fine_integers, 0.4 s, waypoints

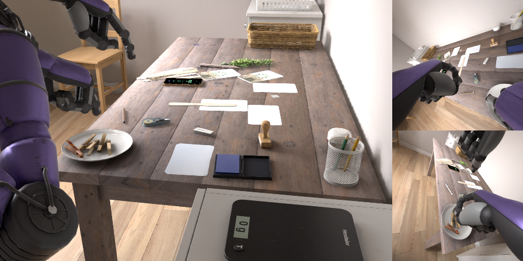R 566 -86 95, -1 5 -100, 99 17 -1, 0, tips 59 137 166, 50 192 212, 9 70 112, -17 66 104, -38 67 98. L 713 36 227, 0 0 -100, -100 0 0, 0, tips 57 -137 166, 50 -192 212, 10 -71 112, -17 -66 103, -38 -66 95. Camera 289 -1124 551, 51 75 -43, 82 -57 -1
56644,-8648,9534,-19980,-23660,-467,0,5854,13698,16560,5033,19221,21230,938,7035,11224,-1694,6561,10350,-3842,6669,9761,71344,3580,22666,22224,-22190,-9,0,5731,-13663,16555,5037,-19211,21210,950,-7059,11151,-1740,-6562,10270,-3819,-6578,9541

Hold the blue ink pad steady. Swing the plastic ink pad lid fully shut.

60003,-13681,10839,-19746,-23836,-235,0,5754,13698,16560,4991,19231,21254,936,7047,11173,-1692,6588,10217,-3814,6649,9617,71345,3583,22676,22228,-22193,-1,0,5720,-13673,16560,5029,-19219,21205,949,-7070,11154,-1750,-6562,10255,-3776,-6587,9527
